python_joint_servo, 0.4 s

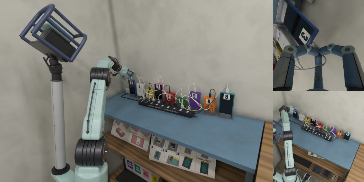R joints -42 27 56 -51 55 56, 648 352 181, 77 -5 -64, 64 4 76, 2, tips 0 -6 130, 8 6 132, -9 5 133. Torso joints 69. Base. Camera -294 -567 527, 69 64 -34, 65 -75 -11
arm.servo_j([-0.738, 0.468, 0.985, -0.888, 0.964, 0.974])
arm.gripper.move(0.002)
arm.move_thumb(0.000, -0.006, 0.130)
arm.move_index(0.008, 0.006, 0.132)
arm.move_middle(-0.009, 0.005, 0.133)
torso.move(0.069)
base.move(0.000, 0.000, 0.000)

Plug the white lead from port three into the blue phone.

arm.servo_j([-0.735, 0.476, 0.954, -0.870, 0.980, 0.945])
arm.gripper.move(0.000)
arm.move_thumb(0.000, -0.006, 0.131)
arm.move_index(0.004, 0.002, 0.130)
arm.move_middle(-0.004, 0.002, 0.130)
